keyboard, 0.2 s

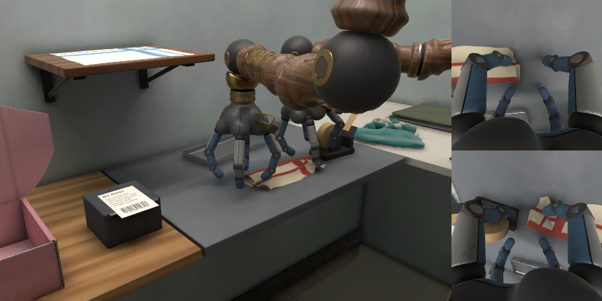R 239 380 1073, 22 95 21, -97 22 5, 93, tips 0 -56 179, 57 0 179, 0 57 179, -57 0 179. L 36 392 916, 0 100 0, -14 0 -99, 93, tips 0 56 179, 55 0 179, 0 -56 179, -57 0 179. Base. Camera 432, 0 34 94, 100 1 0

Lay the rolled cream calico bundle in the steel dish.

R> d1 f15 e2 x8 thumb 0 2 0 index -2 0 0 middle 0 -3 0 ring 3 0 0 L> d2 f15 w2 x9 thumb 0 -3 0 index -4 0 0 middle 0 3 0 ring 3 0 0
